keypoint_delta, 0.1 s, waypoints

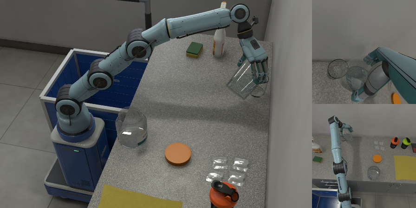R 381 1045 1246, -9 100 -2, 62 4 -78, 109, tips 18 -12 146, 25 118 150, 6 112 150, -15 112 144, -33 113 127. Camera 2123, -2 70 71, 100 3 0

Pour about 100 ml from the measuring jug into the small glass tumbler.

R501500501507501489490500511t498516502i500488503m499486500r500500500l500500500
